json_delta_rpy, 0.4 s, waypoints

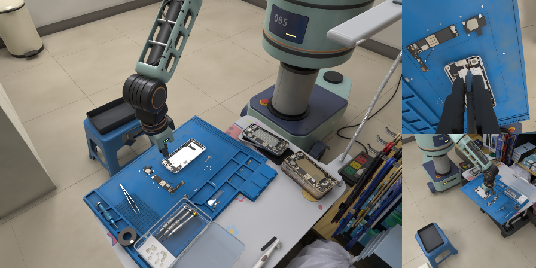R 709 55 479, -10 0 -100, -2 -100 0, 10. Camera 945 521 1083, -44 -55 -71, -77 63 -1

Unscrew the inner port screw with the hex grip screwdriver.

{"arm": {"position": {"x": -0.5, "y": 0.0, "z": 3.6}, "rotation": {"roll": 0.0, "pitch": 0.1, "yaw": 0.4}, "grip": 0.00}}
